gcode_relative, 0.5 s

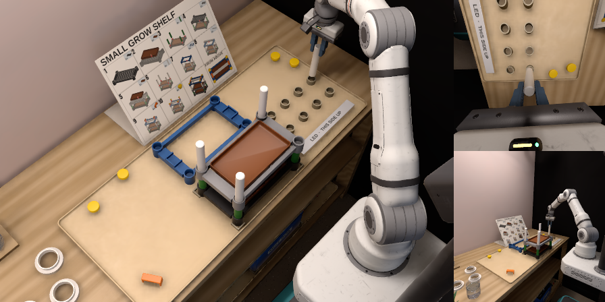R 560 -370 160, 0 0 -100, 100 9 0, 21. Base. Camera -27 625 1286, 39 -40 -83, -71 -70 0

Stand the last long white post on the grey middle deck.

G91 G1 X-48.6 Y80.9 Z54.7 A0.0 B0.0 C0.0 S8.7
